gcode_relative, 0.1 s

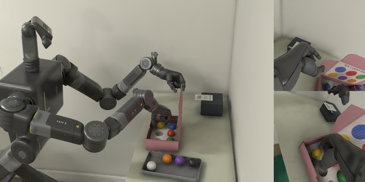R 554 163 837, -4 5 -100, 76 65 0, 29, tips 15 17 125, 15 77 126, 6 45 69, -10 41 60, -22 40 54. L 633 271 975, 37 -78 -50, -90 -43 0, 12, tips 15 -28 124, 15 -66 126, 7 -43 74, -10 -40 66, -21 -39 59. Base. Camera 746 -1181 1727, -19 87 -46, 98 19 -5

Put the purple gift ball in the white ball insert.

T1 G91 G1 X0.4 Y-3.1 Z18.0 A0.0 B0.0 C0.0 S29.4
T1 M100 (ring) 0.0 0.4 1.1
T2 G91 G1 X0.0 Y0.0 Z0.0 A0.0 B0.0 C0.0 S12.3
